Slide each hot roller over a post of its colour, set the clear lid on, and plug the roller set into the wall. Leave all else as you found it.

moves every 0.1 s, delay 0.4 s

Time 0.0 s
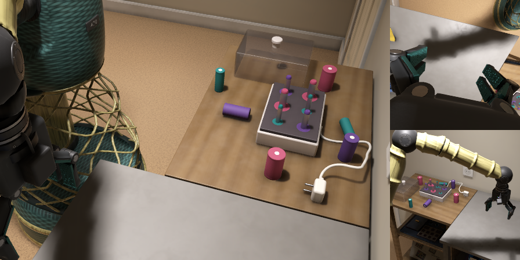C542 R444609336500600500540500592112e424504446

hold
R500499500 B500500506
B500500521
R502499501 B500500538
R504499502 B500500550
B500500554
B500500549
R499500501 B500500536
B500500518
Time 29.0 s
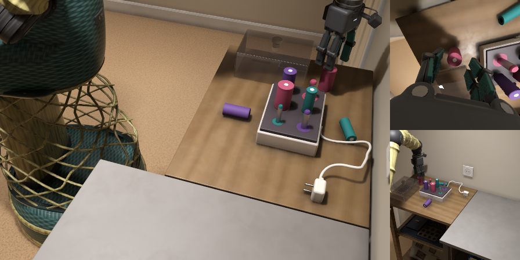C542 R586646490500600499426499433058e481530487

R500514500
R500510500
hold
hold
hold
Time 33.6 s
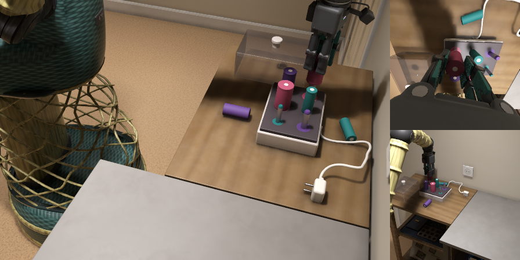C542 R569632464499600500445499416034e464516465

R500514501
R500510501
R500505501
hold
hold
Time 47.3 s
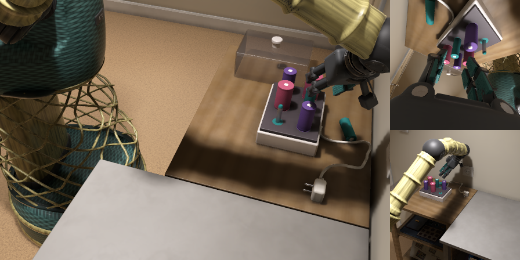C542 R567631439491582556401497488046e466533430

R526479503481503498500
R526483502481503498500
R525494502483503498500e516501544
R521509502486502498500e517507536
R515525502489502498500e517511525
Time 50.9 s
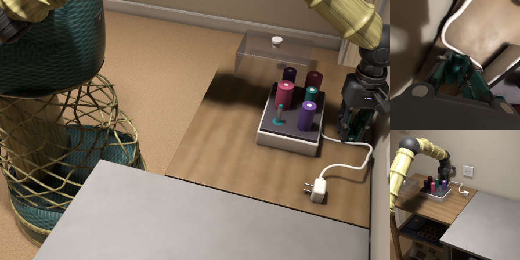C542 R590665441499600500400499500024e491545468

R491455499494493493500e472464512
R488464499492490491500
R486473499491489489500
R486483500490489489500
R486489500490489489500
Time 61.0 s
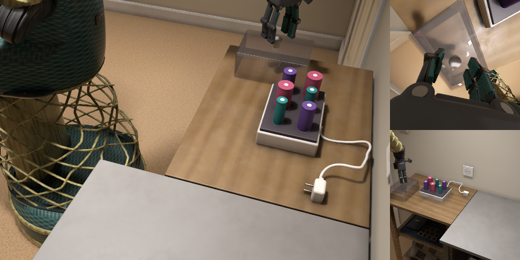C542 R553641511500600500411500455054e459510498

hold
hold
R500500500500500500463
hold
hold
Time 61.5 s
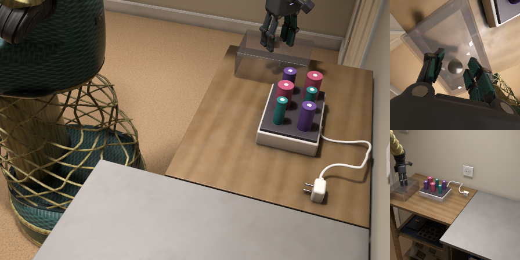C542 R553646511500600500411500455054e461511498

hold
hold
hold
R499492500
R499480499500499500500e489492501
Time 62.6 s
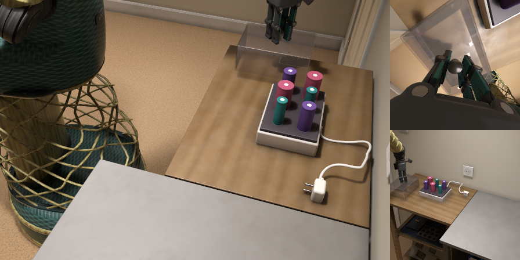C542 R553635510501600500412501453026e454506496

R502485475500481500500e496499469
R502491475500481500500e498502468
R502492475500481500500e498503469
R501493476500481500500
R501493476500481500500
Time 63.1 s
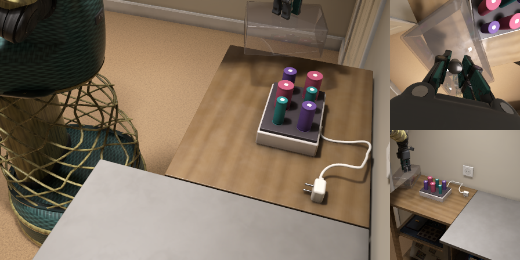C542 R554616499501600500429501429026e448503480

R502494476500481500500
R502494475500482500500
R501494475499482500500e498510461
R501493476499481500500e499516449
R502493476500481500500e499522443
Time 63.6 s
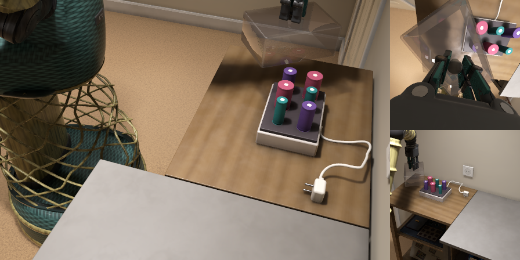C542 R555612485501600500460501408026e446505463

R502494475501481500500e500526443
R501493476500481500500e499529445
R501495476500481500500e500532449
R502498476500481500500e501532455
R502503478500484500500e501528464
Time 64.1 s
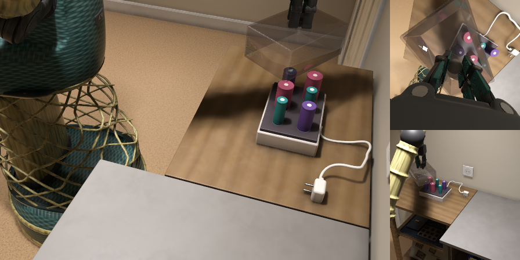C542 R556609471501600500495500400026e446514436

R501509484500487500500e504531466
R500513489500489500500e508546459
R501517488500491500500e511558455
R501524488500493500500e511559460
R501530491501494500500e511557467
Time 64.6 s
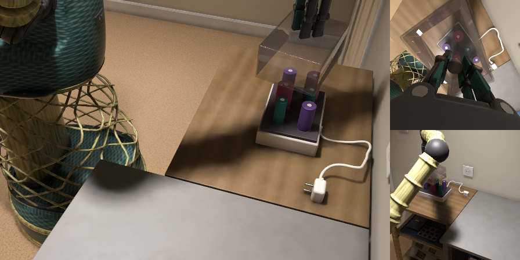C542 R557608458501600500529500404026e447531412

R500533495500495500500e511555473
R500532497500497500500e508542482
R500527498500498500500
R500515501
R499505502500500500500
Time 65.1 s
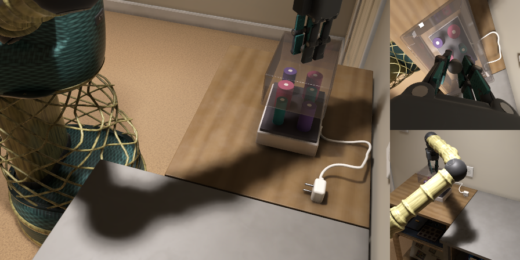C542 R557621452501600500543500410026e453562392

hold
hold
hold
hold
hold
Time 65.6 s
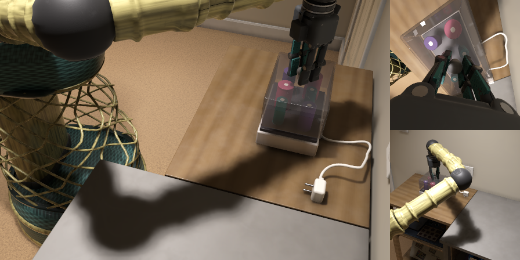C542 R557631452501600500546500411026e454568390

R499502501
R499505502
R499506502
R499505501
R500505501
R500505500
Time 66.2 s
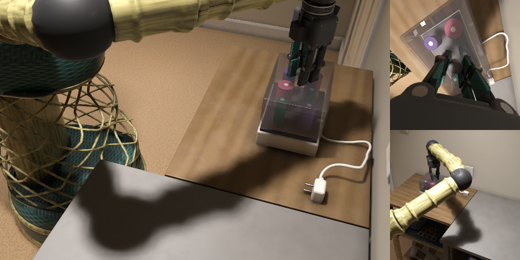C542 R557632452501600500546500411026e454569390

R500504500
R500503500
hold
hold
R500499500
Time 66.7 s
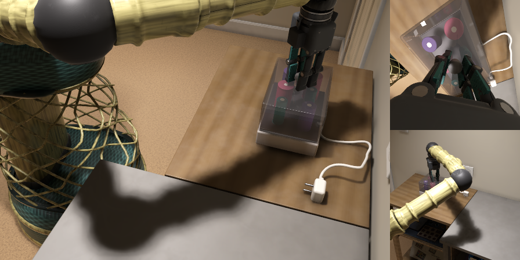C542 R557635452501600500546500411026e454569389

hold
hold
hold
R500500501500500500532
hold
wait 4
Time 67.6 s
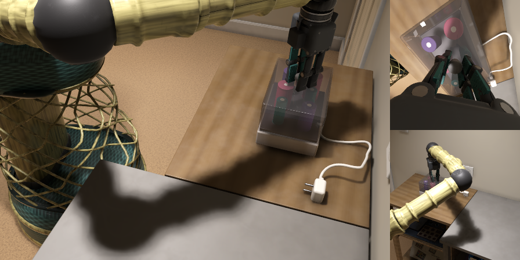C542 R557635452501600500546500411030e454569389

R500495500
R500484499
R500475496500501499500
R501474490500504499500
R503478480500508499500e492497496
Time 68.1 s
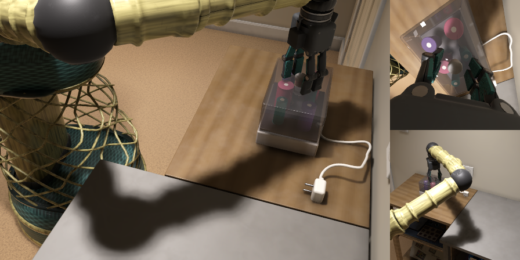C542 R557636452501600500546500411059e454569389

R505488469500512498500
R506498462500515497500
R506505458500516496500
R506510457500517496500e486510487
R506514457500517496500e487513487
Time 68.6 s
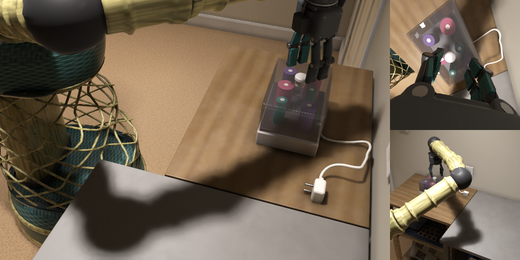C542 R558624445503600500537499407059e449566388

R506517456500517496500e488512488
R506519457500517496500e490511490
R506520458500517496500e491511491
R506524459500516496500e493513491
R506527462500514497500e494514492
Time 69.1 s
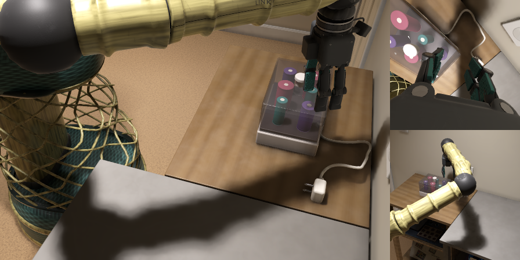C542 R562629421509600499507499400059e442571381

R505530468499512497500e497514494
R503531476499510498500
R501525487499506498500
R501518496
R500508500
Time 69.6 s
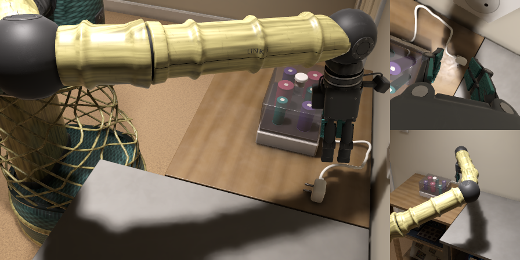C542 R565640400514599497479500402059e439577377

hold
R500498501500500500500
R500499501
R500503502
R499511502500500499500
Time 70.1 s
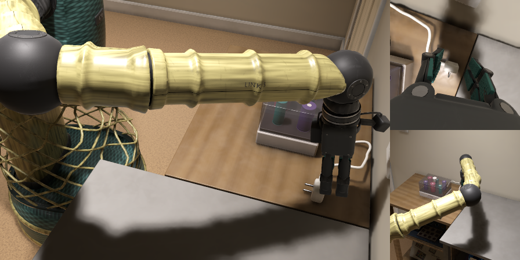C542 R566652393516598495469500405059e439581376

R498516502500501498500
R499514502
R500509501
R500504501e502505499
R499501501
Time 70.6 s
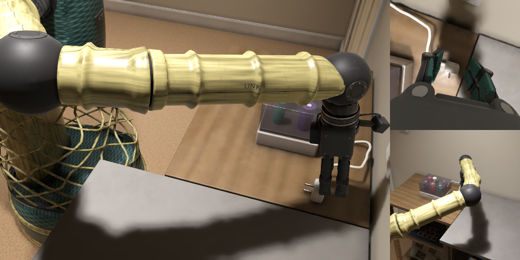C542 R566656394517598495469500405059e438582375

hold
hold
hold
hold
R500499501
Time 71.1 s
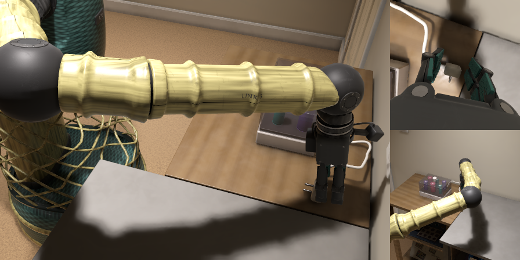C542 R565659394518598495469501405059e438584375

hold
hold
R500499501
hold
R500499501500500500479
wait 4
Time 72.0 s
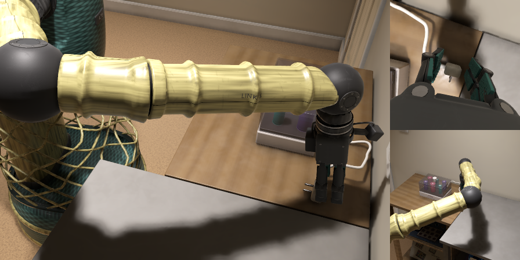C542 R566659394518598495469501405054e438584375

R500501500501501502500
R499502500502502504500
R497503500503504506500
R494504499503506509500
R493505499504508511500
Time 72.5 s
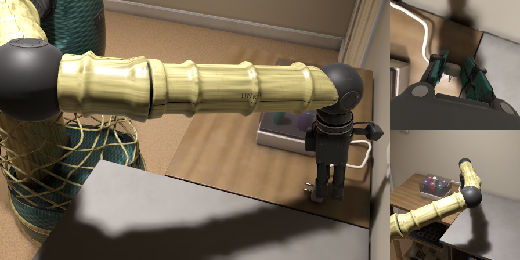C542 R566659394517598495468501405040e439584375

R493506499505509511500
R492507499506509512500
R491507498506509512500
R491508500506507512500
R490508503506504511500e510508504
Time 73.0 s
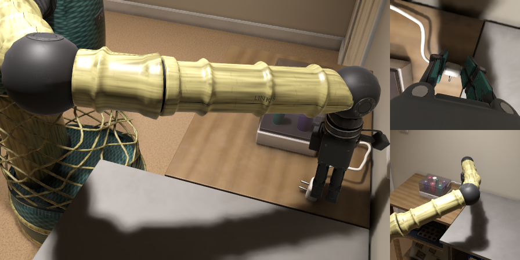C542 R563660394501600501457501410040e444583378

R490507504505502509500e507508502
R492507504503501507500e505508501
R495506503502500504500e503504501
hold
hold
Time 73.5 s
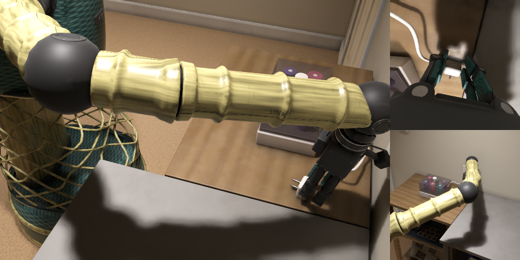C542 R558661394482597513447502415040e450586381

hold
R498504501500500500490
R498504501500500500490
R499504501499500500490
hold
R499502501500501501500
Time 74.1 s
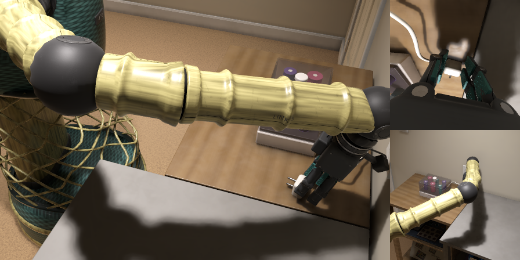C542 R557661395479597515447502415040e451586381

R500496500501504501500
R500490500502508502500
R499488500503513503500
R498491501504517504500
R498493500505518505500
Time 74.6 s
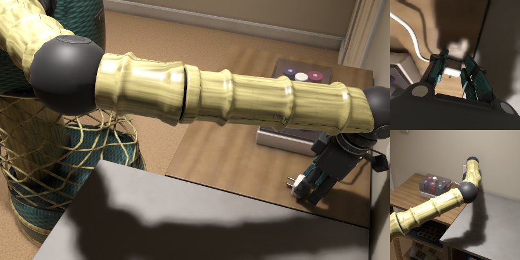C542 R557661395478596516446501416039e451586381

R498493499505518505500
R498493499504519505500e496505496
R497494500504519505500
R497494499505518505500
R498494499505518505500
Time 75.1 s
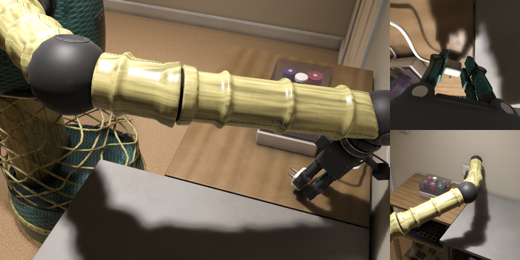C542 R557657394478593529425502434039e450586381

R498494500505519505500
R498494500505519505500
R498493499504518505500
R498493499504518504500
R498493500505519504500
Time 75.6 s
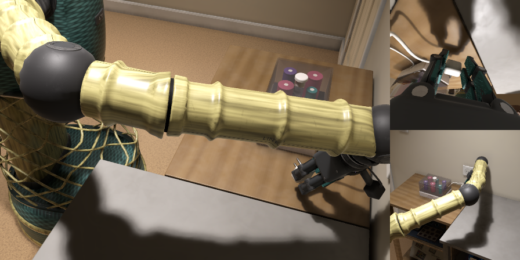C542 R556654394482588544406498465039e446587378

R498494500505519505500e486504492
R498494499504518505500e485504492
R499494499505518505500
R498493499506519505500
R499494500506518506500
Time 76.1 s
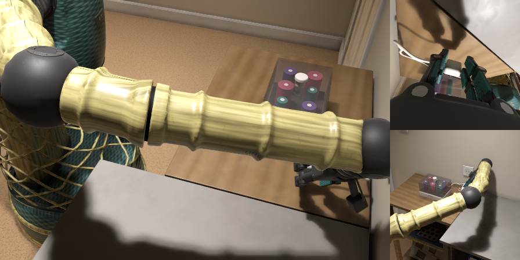C542 R554650393492582556400490500039e440588375

R501494500507517507500
R503494501508516507500
R503494501509516507500
R503494501510515508500
R505494501511513509500
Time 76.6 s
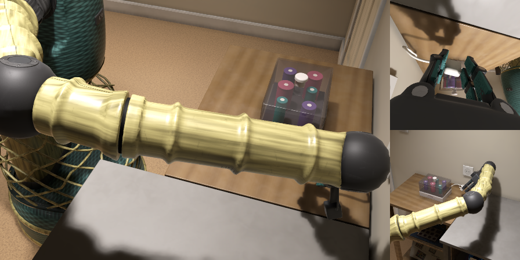C542 R554648393504576565408478531039e433589371

R507494502512513509500
R507495502513512509500
R506495502513511509500
R508495502514511509500
R508495503514511509500
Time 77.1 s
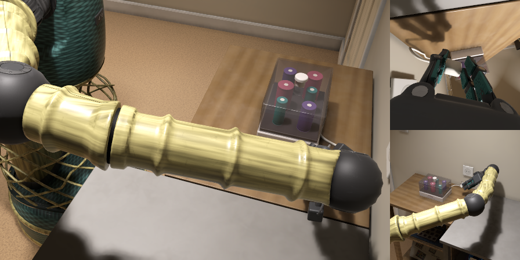C542 R557645393512564576424456549039e432591370

R508495503514511509500
R508494502514511509500
R507495502514511509500
R507495502514510509500
R508495502513510509500e495510497
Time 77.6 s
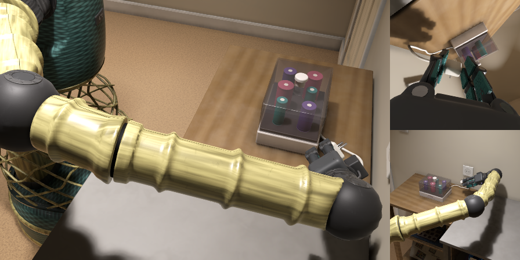C542 R561642394519545587445431548039e434595370

R508496502513511509500
R508495502514511509500
R508495502514511509500
R508495503514511509500
R508495502514511509500
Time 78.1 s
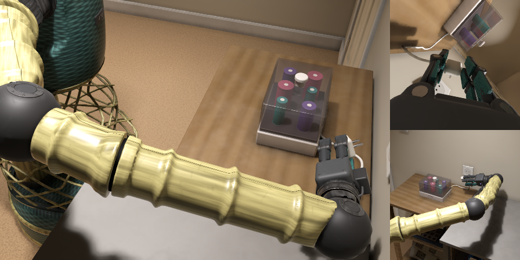C542 R565640395531526591468412536039e432600369

R508495502514511509500
R508495501513510508500
R508496501510508507500
R507497500507506505500
R506499501
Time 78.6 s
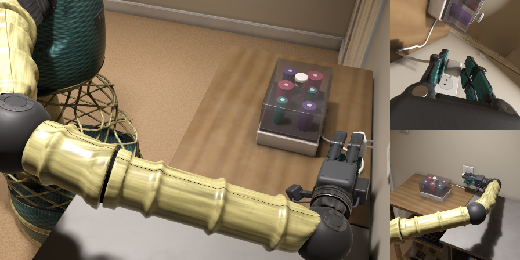C542 R569638396545510589488402517039e429602367

R504499500501501500500
hold
hold
hold
R501499501500500501500
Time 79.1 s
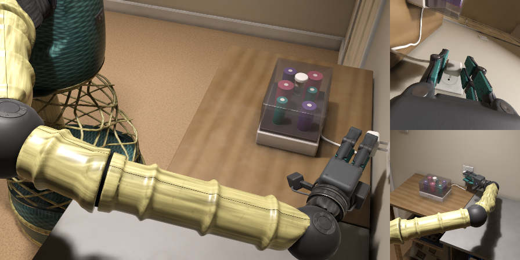C542 R574636396555501583500400501039e427604367

R503499501500500502500
R503499501
R503500500
R504500499
R505499499
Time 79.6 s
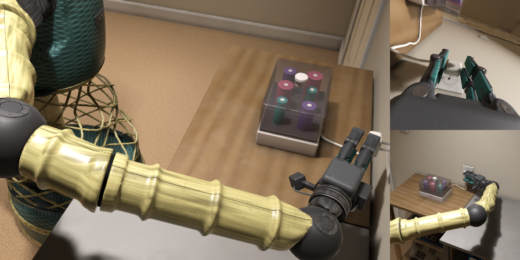C542 R575636396556501583501400501039e427604367

R505499499
R505499499
R506499499
R507499499
R507499499
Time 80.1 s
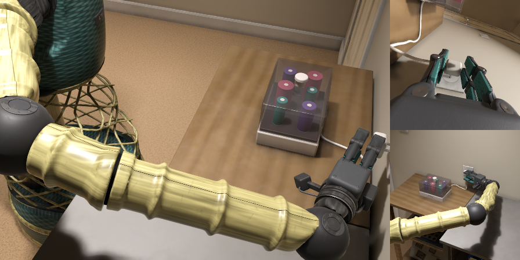C542 R577636395555502583502400501039e431604368

R507499499
R508499498
R509499498
R510499498
R511499497
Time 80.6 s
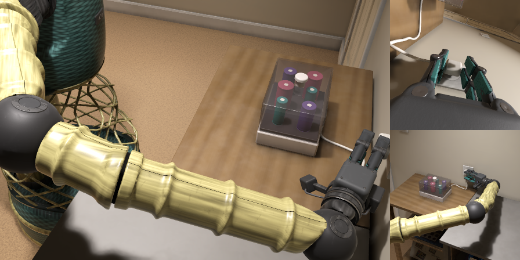C542 R579636394555502584502400501039e434604369

R511499497
R502501500500500500500
R502500501500502500500
hold
hold
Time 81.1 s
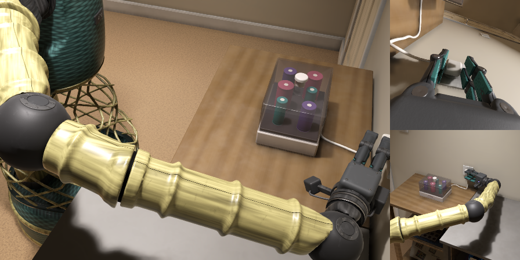C542 R580636394554502584502400501039e436604370

R503500501
hold
hold
R501499502
R499499502
